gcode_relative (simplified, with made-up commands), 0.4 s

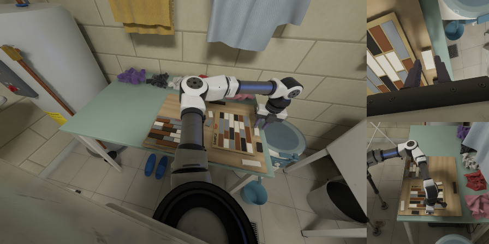R 739 -224 836, 0 0 -100, 0 -100 0, 28. Base. Camera 244 24 1322, 62 20 -76, 31 -95 0

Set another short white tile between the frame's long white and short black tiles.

G91 G1 X0.4 Y-0.3 Z-18.3
